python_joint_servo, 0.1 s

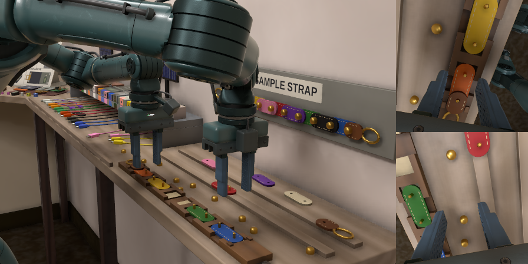R joints 79 57 -96 108 -101 77 143, 423 -255 45, 0 1 -100, 100 0 0, 41. L joints 57 14 -78 104 60 -100 -5, 359 -6 35, -1 1 -100, -100 -3 1, 37. Torso joints 458. Base. Camera -35 -928 359, 48 84 -25, 87 -49 0
right.servo_j([1.370, 0.991, -1.683, 1.887, -1.761, 1.338, 2.491])
right.gripper.move(0.041)
left.servo_j([0.997, 0.248, -1.359, 1.808, 1.044, -1.748, -0.089])
left.gripper.move(0.037)
torso.move(0.458)
base.move(0.000, 0.000, 0.000)

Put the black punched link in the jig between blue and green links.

right.servo_j([1.396, 0.929, -1.669, 1.761, -1.722, 1.357, 2.424])
left.servo_j([0.974, 0.466, -1.321, 1.953, 1.068, -1.728, -0.145])
